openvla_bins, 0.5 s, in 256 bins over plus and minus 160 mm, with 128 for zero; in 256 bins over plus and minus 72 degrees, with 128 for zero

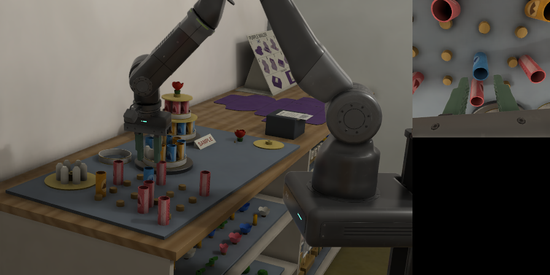R -146 48 1566, -1 91 41, -96 -13 26, 35. Base. Camera 595, 5 -96 -28

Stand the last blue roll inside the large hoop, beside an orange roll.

127 151 133 128 128 128 80 128 128 128
